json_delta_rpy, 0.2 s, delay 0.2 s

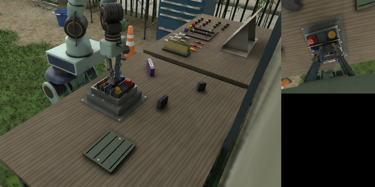R 361 -129 139, 0 1 -100, -5 -100 -1, 28. Base. Camera 852 -767 660, -39 70 -60, 85 52 5

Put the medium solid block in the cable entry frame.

{"arm": {"position": {"x": 0.0, "y": 0.2, "z": -0.6}, "grip": 0.31}}
